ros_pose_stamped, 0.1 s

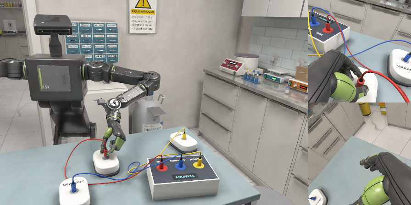R 468 -153 366, 43 69 -58, 66 -68 -32, 96, tips 15 -12 123, 21 106 124, 4 106 125, -13 107 122, -28 104 102. L 520 310 79, 55 -47 -70, -65 -76 0, 7, tips 15 -31 124, 15 -62 125, 7 -44 75, -10 -41 66, -21 -39 60. Base. Camera 1367 416 608, -93 9 -35, 9 100 3
right_pose: {position: {x: 0.4681, y: -0.1531, z: 0.3657}, orientation: {x: -0.847, y: -0.266, z: -0.349, w: 0.300}}
right_gripper: {position: 0.0960}
right_thumb: {thumb_x: 0.0149, thumb_y: -0.0121, thumb_z: 0.1231}
right_index: {index_x: 0.0211, index_y: 0.1057, index_z: 0.1242}
right_middle: {middle_x: 0.0039, middle_y: 0.1063, middle_z: 0.1253}
right_ring: {ring_x: -0.0125, ring_y: 0.1067, ring_z: 0.1216}
right_little: {little_x: -0.0282, little_y: 0.1044, little_z: 0.1022}
left_pose: {position: {x: 0.5204, y: 0.3096, z: 0.0794}, orientation: {x: 0.865, y: -0.317, z: 0.365, w: 0.136}}
left_gripper: {position: 0.0066}
left_thumb: {thumb_x: 0.0150, thumb_y: -0.0312, thumb_z: 0.1244}
left_index: {index_x: 0.0154, index_y: -0.0618, index_z: 0.1252}
left_middle: {middle_x: 0.0065, middle_y: -0.0437, middle_z: 0.0746}
left_ring: {ring_x: -0.0099, ring_y: -0.0407, ring_z: 0.0657}
left_little: {little_x: -0.0215, little_y: -0.0393, little_z: 0.0598}
base: {forward: 0.0000, left: 0.0000, turn_left: 0.000}

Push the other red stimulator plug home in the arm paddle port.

right_pose: {position: {x: 0.4682, y: -0.1531, z: 0.3657}, orientation: {x: -0.847, y: -0.266, z: -0.349, w: 0.300}}
left_pose: {position: {x: 0.5206, y: 0.3095, z: 0.0787}, orientation: {x: 0.865, y: -0.317, z: 0.365, w: 0.136}}
left_gripper: {position: 0.0054}
left_thumb: {thumb_x: 0.0150, thumb_y: -0.0302, thumb_z: 0.1244}
left_index: {index_x: 0.0154, index_y: -0.0577, index_z: 0.1252}
left_middle: {middle_x: 0.0065, middle_y: -0.0443, middle_z: 0.0741}
left_ring: {ring_x: -0.0099, ring_y: -0.0406, ring_z: 0.0658}
left_little: {little_x: -0.0212, little_y: -0.0393, little_z: 0.0599}
base: {forward: -0.0001, left: 0.0000, turn_left: 0.000}
